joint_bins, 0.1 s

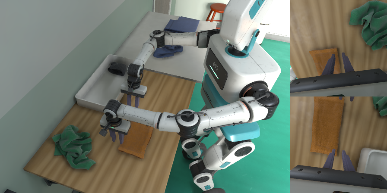R joints 81 27 -88 86 -98 82 -2, 514 -93 847, 5 9 -99, 88 -48 0, 29. L joints 84 7 -89 38 -88 84 -88, 615 96 846, -3 -9 -100, 88 -48 2, 29. Torso joints 339. Base. Camera 623 746 1788, -15 -70 -70, -98 18 3

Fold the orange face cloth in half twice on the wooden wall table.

128 127 129 124 130 130 139 67 128 136 127 144 127 127 122 66 128 128 128 128
